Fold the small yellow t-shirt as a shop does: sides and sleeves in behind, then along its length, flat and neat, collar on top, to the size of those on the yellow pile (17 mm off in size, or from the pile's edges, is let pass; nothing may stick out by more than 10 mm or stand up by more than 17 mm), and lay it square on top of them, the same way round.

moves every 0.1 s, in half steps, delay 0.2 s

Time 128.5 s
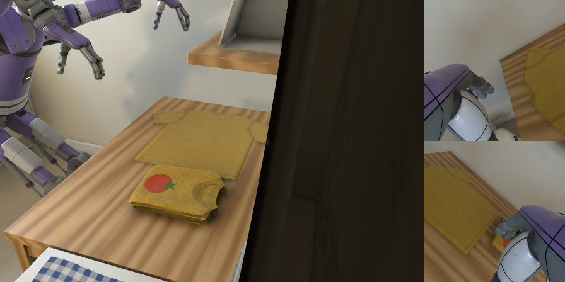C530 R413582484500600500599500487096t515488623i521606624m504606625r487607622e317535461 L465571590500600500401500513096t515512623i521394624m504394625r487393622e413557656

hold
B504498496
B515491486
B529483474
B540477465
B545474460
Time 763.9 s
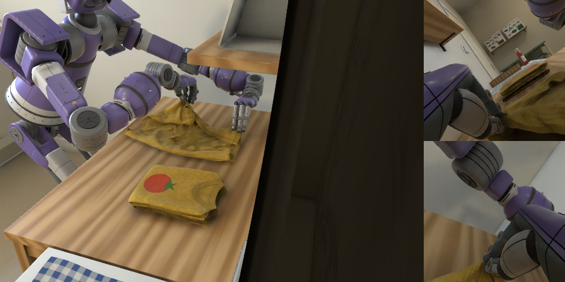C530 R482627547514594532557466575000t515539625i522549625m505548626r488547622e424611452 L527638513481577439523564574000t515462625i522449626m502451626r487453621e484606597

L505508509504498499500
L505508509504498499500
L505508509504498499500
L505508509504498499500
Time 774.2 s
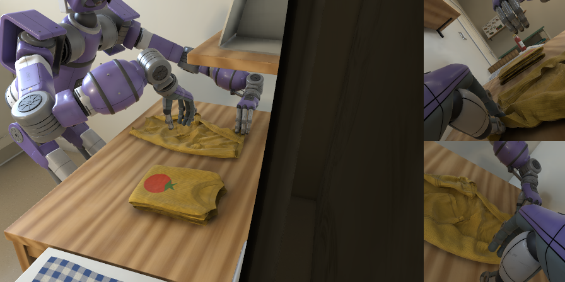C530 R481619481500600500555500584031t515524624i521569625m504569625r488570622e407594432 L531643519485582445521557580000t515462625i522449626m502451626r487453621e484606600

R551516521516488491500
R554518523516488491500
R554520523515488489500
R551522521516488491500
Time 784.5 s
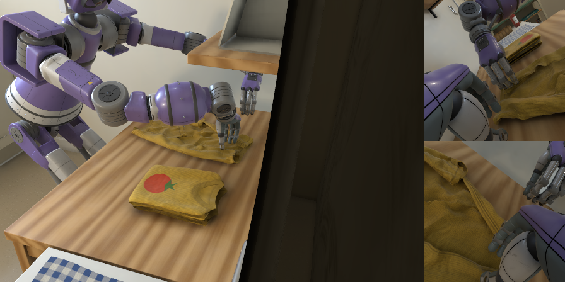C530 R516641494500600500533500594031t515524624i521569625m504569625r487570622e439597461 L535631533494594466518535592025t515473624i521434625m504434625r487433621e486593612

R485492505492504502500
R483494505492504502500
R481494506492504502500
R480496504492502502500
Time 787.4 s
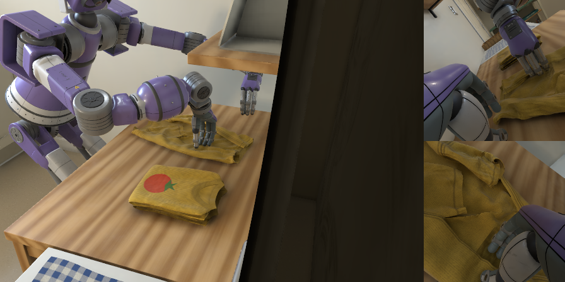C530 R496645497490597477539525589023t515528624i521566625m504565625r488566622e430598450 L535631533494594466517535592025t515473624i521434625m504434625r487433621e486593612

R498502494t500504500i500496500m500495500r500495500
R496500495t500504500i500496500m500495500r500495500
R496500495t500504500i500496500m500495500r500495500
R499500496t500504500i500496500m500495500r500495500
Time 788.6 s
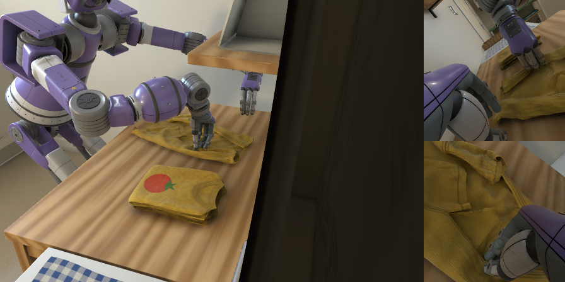C530 R495645495490597477538525589000t515538626i521552626m503549627r487547622e428598449 L535631533494594466517535592025t515473624i521434625m504434625r487433621e486593612

Rt503530486i498485493m502489494
Rt505540477i498480489m502486491
Rt504539478i497480490
Ri495482491
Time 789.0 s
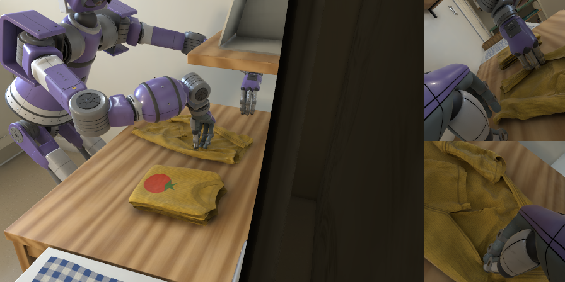C530 R495645495490597477538525589000t517541625i524548624m507551627r487547622e428598449 L535631533494594466517535592025t515473624i521434625m504434625r487433621e486593612

Ri497481490
Ri497480489
Ri498479489
hold
R500498500
R501496502
R501496502
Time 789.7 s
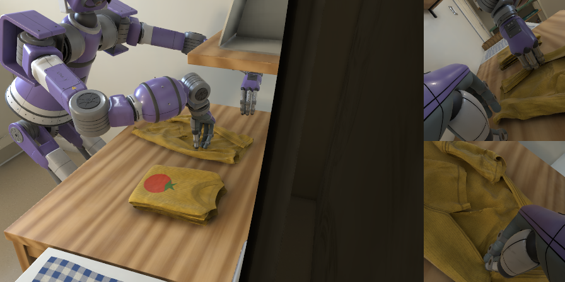C530 R495645495490597477538525589000t515543624i521549625m503550626r487547622e428598449 L535631533494594466517535592025t515473624i521434625m504434625r487433621e486593612

R501496502
R501494504
R503494503
R503496503
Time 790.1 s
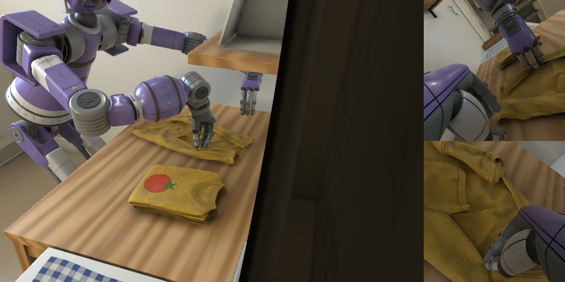C530 R495643495490597477538525589000t515543624i521549625m503550626r487547622e429597449 L535631533494594466517534592025t515473624i521434625m504434625r487433621e486593612

R501498504
R502498506
R503498510502500499500m502486492
R506498511504500499500
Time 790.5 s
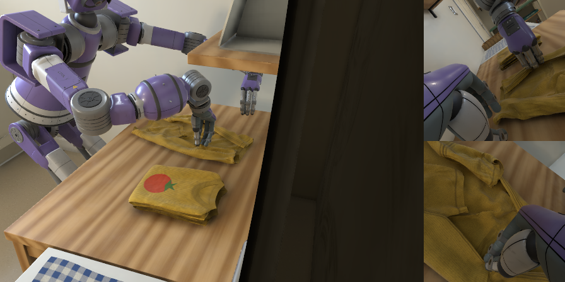C530 R495643496490597477539525589000t515543624i521549625m503550626r487547622e429597450 L535631533494594466518534592025t515473624i521434625m504434625r487433621e486593612

R506498511504500499500
R506498511504500499500
R504498511
R503500510504500499500
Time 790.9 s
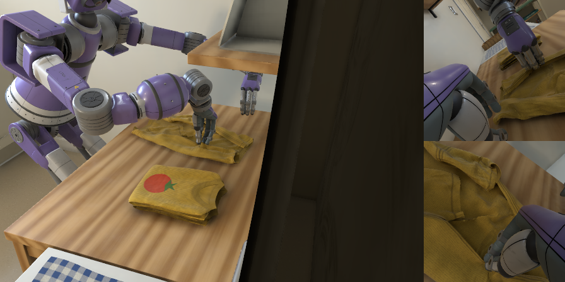C530 R496642499491598480539522589000t515543624i521550625m504550626r487547622e430598451 L535631533494594466517534592025t515473624i521434625m504434625r487433621e486593612

R504500507
R504500505
R501498504
hold
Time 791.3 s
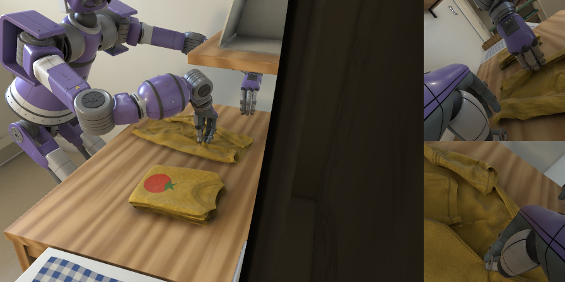C530 R497642500492598482539520590000t515543624i521550625m504550626r487547622e431598451 L535631533494594466517534592025t515473624i521434625m504434625r487433621e486593612

hold
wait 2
R503500501502500499500
hold
R501500504503500497500
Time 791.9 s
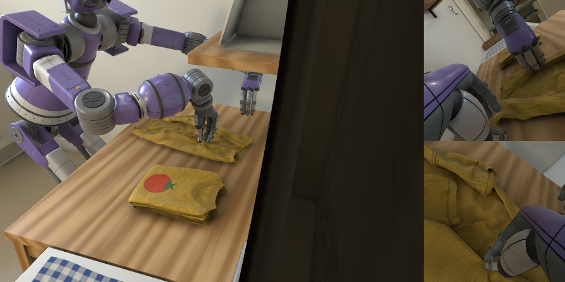C530 R497642501492598482539520590000t515543624i521550625m504550626r487547622e431598451 L535631533494594466517535592025t515473624i521434625m504434625r487433621e486593612

R502500506503500497500
R504500505506500498500
R504502505506500498500
R504502507506502498500
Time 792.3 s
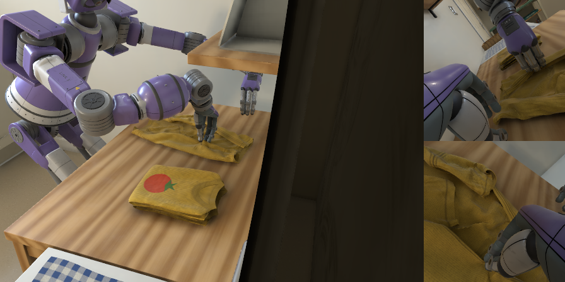C530 R498642502493599485539517590000t515543624i521550625m504550626r487547622e430599451 L535631533494594466517535592025t515473624i521434625m504434625r487433621e486593612

R504502507508502498500
R504502507507502496500e496500495
R506502506505500496500
R506500506506500498500
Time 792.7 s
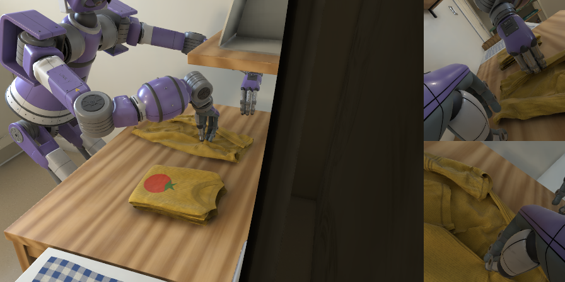C530 R499643503495599490541511591000t515543624i521550625m504550626r487547622e430600451 L535631533494594466517535592025t515473624i521434625m504434625r487433621e486593612

R504502507508500498500
R504502505
R503500503503502497500
R501500504504502499500
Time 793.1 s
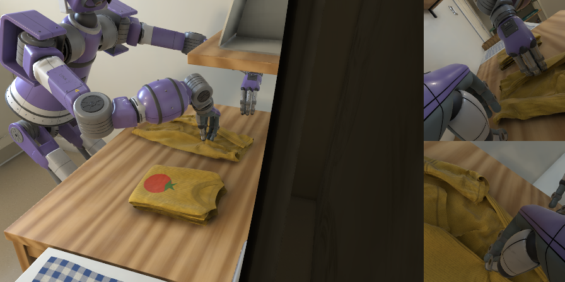C530 R500643505497600494541507591000t515543624i521550625m504550626r487547622e430601451 L535631533494594466518534592025t515473624i521434625m504434625r487433621e486593612

R501500502
R501500502
hold
hold
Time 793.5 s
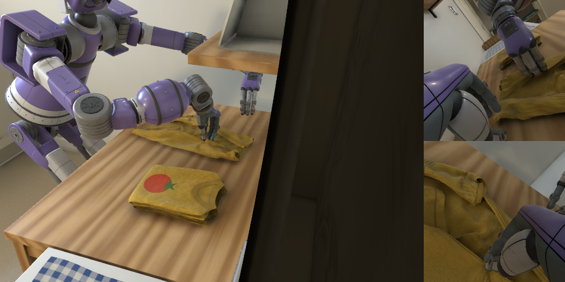C530 R500643506497600495541505591000t515543624i521550625m504550626r487547622e429601451 L535631533494594466517535592025t515473624i521434625m504434625r487433621e486593612

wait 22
R501502497
R501504496
R499504496500502500500
R499504496
R499504496
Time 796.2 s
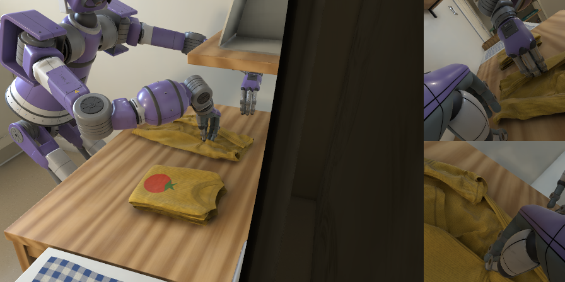C530 R500643505497600495542505591000t515543624i521550625m504549626r487547622e429602451 L535631533494594466517535592025t515473624i521434625m504434625r487433621e486593612

R499504496
R499504496500502500500
R501504497
R501502497
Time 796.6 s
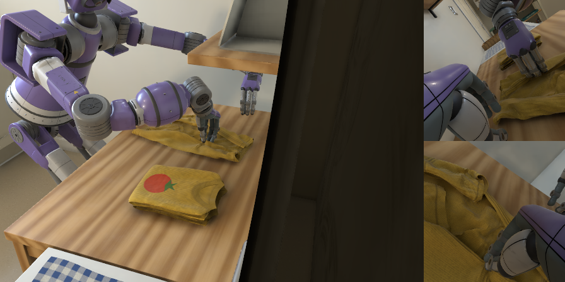C530 R500644504497600495543505590000t515543624i521550625m504549626r487547622e428602451 L535631533494594466517535592025t515473624i521434625m504434625r487433621e486593612

hold
hold
R501502502t505536480
R502502506t503525487i499488494m501493495r500504500
R502500508t501503497i500503499m500507499r500513500
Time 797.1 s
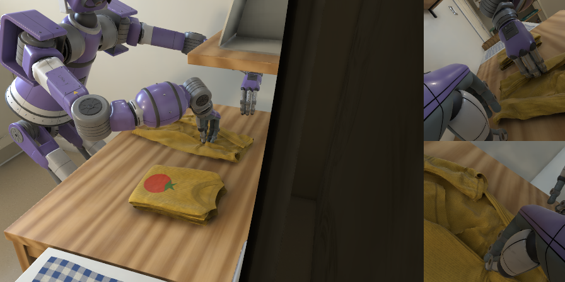C530 R500645504497600495543505590000t515543624i521550625m504549626r487547622e428602451 L535631533494594466517535592025t515473624i521434625m504434625r487433621e486593612

R504498505498500501500t500487500i500514500m501510498r500516500
R504498505t499483501i500513501m501513500r500511500
R502500506498500501500t499483501i500511500m501513500r500508500
R502500506496500501500t499492501i500505500m500508501
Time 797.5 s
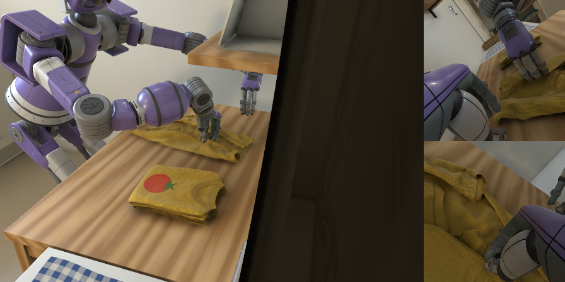C530 R501645505497600495543506590010t516535624i521560625m504558624r487561622e429602452 L535631533494594466517534592025t515473624i521434625m504434625r487433621e486593612

R502498506t500499500m500503500
R502498506498500501500
R501498502498500501500r500501500
R500496500
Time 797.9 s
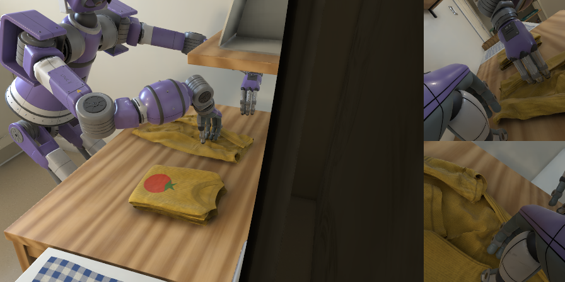C530 R501644507496600493543508590023t515528624i521565625m504566625r487565622e431601453 L535631533494594466517534592025t515473624i521434625m504434625r487433621e486593612

R500494500
R500488500502500499500
R500482500504500499500
R499480498504500499500
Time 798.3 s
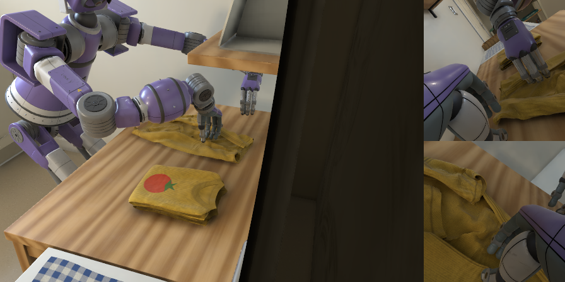C530 R501643507496600493543508590023t515528624i521565625m504566625r487566622e431601453 L535631533494594466517535592025t515473624i521434625m504434625r487433621e486593612

R499478498503500497500
R500478500
R500480500502500499500
R497482499
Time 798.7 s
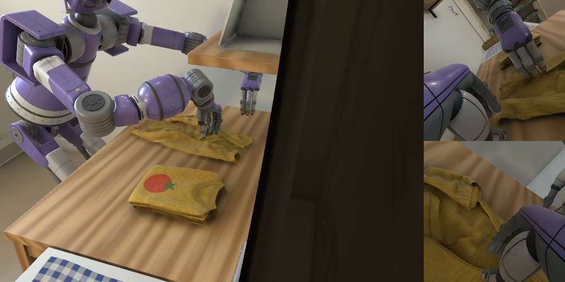C530 R501638506498600495543506590023t515528624i521565625m504566625r487566622e430599452 L535631533494594466518535592025t515473624i521434625m504434625r487433621e486593612

R494482494
R487480487500502500500
R481478481498504501500
R476478476
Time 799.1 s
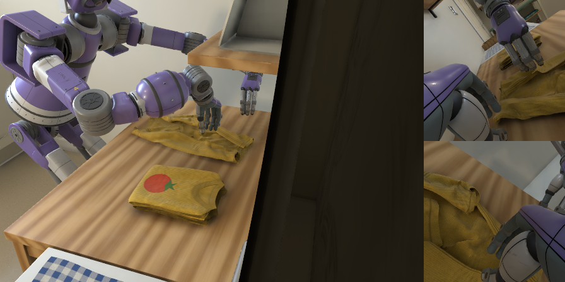C530 R500634505498600495544505590023t515528624i521565625m504566625r487566622e429598450 L535631533494594466517535592025t515473624i521434625m504434625r487433621e486593612

R472480473499504503500
R467480469499504503500
R464476465498504501500
R461476464498504501500e462484466
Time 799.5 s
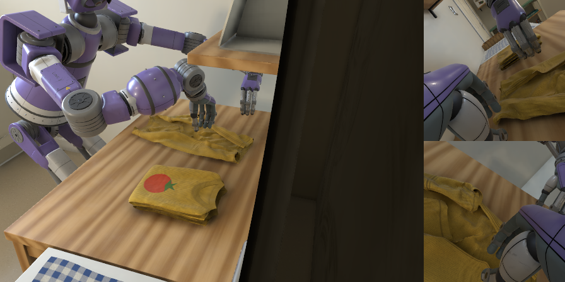C530 R494629499497600494546507588023t515528624i521565625m504566625r487566622e424596444 L535631533494594466517535592025t515473624i521434625m504434625r487433621e486593612

R461480464499506503500e462484468
R461480464499506503500e461488470
R461480462499504503500e460492473
R461480464498504501500e460488475
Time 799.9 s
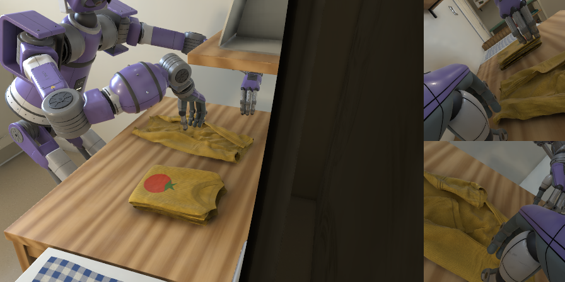C530 R485625491496600493550508586023t515528624i521565625m504566625r487566622e416593437 L535631533494594466517535592025t515473624i521434625m504434625r487433621e486593612

R462484466499504503500e459488475
R466484467499504503500
R471486469499504503500
R476488476500504500500
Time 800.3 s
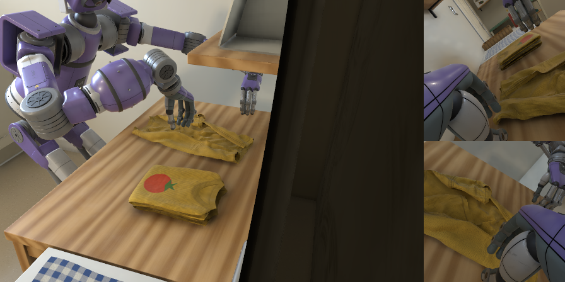C530 R477621483495600492552509585023t515528624i521565625m504566625r487566622e407591432 L535631533494594466518535592025t515473624i521434625m504434625r487433621e486593612

R479492481
R485494486500502500500
R491496490
R495498497499500503500
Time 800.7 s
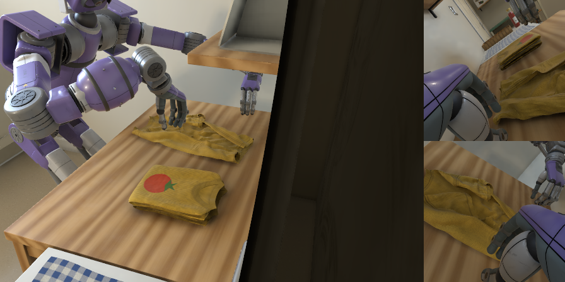C530 R473618479495600492554509584023t515528624i521565625m504566625r487566622e401590429 L535631533494594466517535592025t515473624i521434625m504434625r487433621e486593612

hold
hold
hold
R501502504500502500500
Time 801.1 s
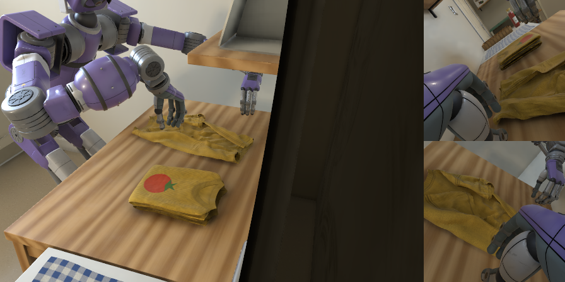C530 R472618479494599492554510583023t515528624i521565625m504566625r487566622e401589429 L535631533494594466517534592025t515473624i521434625m504434625r487433621e486593612

R503504510500504500500
R502508518500508500500
R503510528502512499500
R505510536501514497500
R507512542499518498500
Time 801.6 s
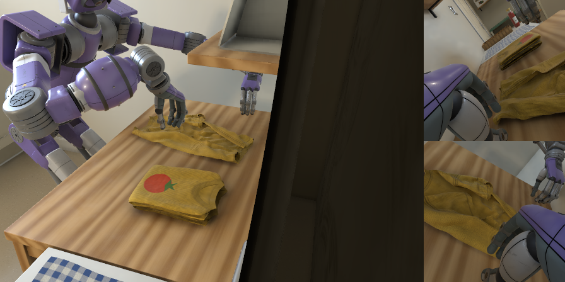C530 R472620481494599492558510581023t515528624i521565625m504566625r487566622e402590430 L535631533494594466517534592025t515473624i521434625m504434625r487433621e486593612

R506516546500520500500
R506518551502520499500
R506518553502522499500
R508520556500524500500e533506517
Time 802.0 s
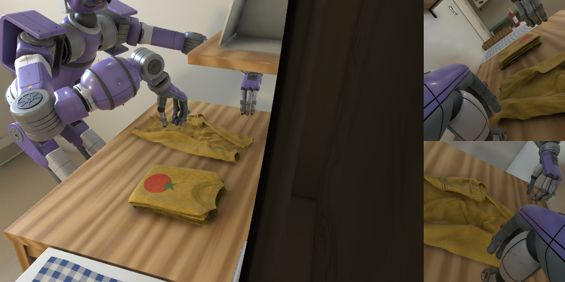C530 R474623491493600493568510572023t515528624i521565625m504566625r487566622e406593432 L535631533494594466517534592025t515473624i521434625m504434625r487433621e486593612

R508520558500524500500e536510520
R508520556501524497500e535516524
R506520553501524497500
R506520553502522499500
